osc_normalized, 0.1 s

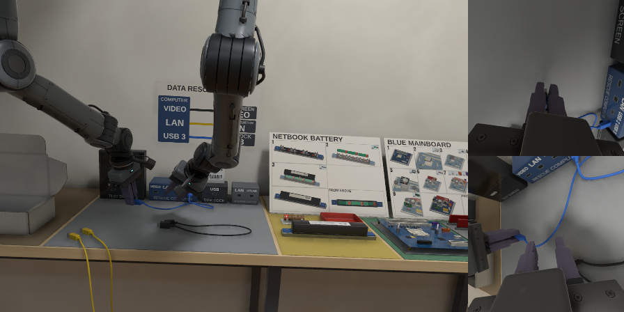R 309 -71 95, 54 52 -66, 10 -82 -56, 29. L 349 67 54, 27 -11 -96, 89 -34 29, 8. Base. Camera -668 -209 411, 98 -4 -19, -3 -100 5

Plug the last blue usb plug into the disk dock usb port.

[-0.064, 0.012, 0.012, 0.069, -0.016, 0.003, 0.39, -0.016, -0.050, 0.016, -0.035, -0.081, -0.165, 1.00, 0.000, 0.000, 0.000]
